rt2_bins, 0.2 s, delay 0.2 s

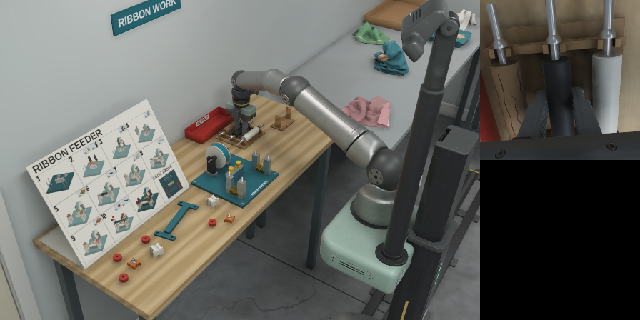R 711 -220 27, 0 0 -100, -100 -1 0, 25. Base. Camera -328 1265 1174, 47 -67 -58, -81 -58 1

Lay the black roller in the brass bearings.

0 126 130 154 128 128 128 215 128 128 128
